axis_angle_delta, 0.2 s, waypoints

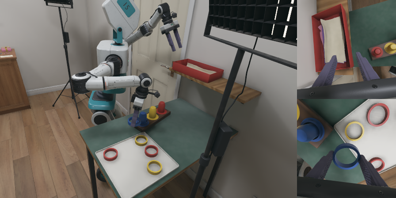R 180 -482 139, -17 3 -99, -23 -97 1, 74. L 476 -128 490, 44 -19 -88, -80 -54 -28, 55. Base. Camera 120 -1281 723, 14 87 -48, 99 -12 8

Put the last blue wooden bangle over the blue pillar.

right position: 3.8 7.4 1.0; rotation: 0.15 0.07 0.99 3.8; gripper: 6.5
left position: 0.1 0.0 0.0; rotation: 0.01 -0.95 0.31 0.3
base: 0.0 0.0 0.0
